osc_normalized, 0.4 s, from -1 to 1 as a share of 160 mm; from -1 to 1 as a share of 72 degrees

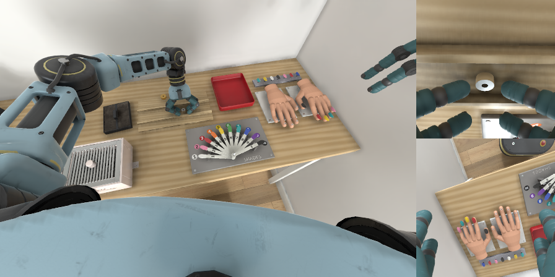R 385 -352 1163, 0 0 -100, 0 100 0, 112, tips 19 -66 131, 19 66 131, -19 66 131, -19 -66 131. L 497 150 832, -39 -12 -91, 30 -95 0, 26, tips 18 21 109, 19 -21 109, -19 -21 109, -19 21 109. Base. Head 6 63. Camera 117 6 1377, 45 5 -89, 11 -99 0

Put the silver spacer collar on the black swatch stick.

[-0.003, -0.001, 0.001, 0.000, 0.000, 0.000, -1.00, 0.000, 0.000, 0.000, 0.000, 0.000, 0.000, 0.000, 0.000, 0.000, 0.000, 0.000, 0.000, 0.000, -0.001, -0.008, 0.000, 0.000, 0.000, 0.51, 0.000, 0.009, 0.005, 0.000, 0.000, 0.000, 0.000, 0.000, 0.000, 0.000, 0.000, 0.000, 0.000, 0.000, 0.000, 0.000, 0.000]
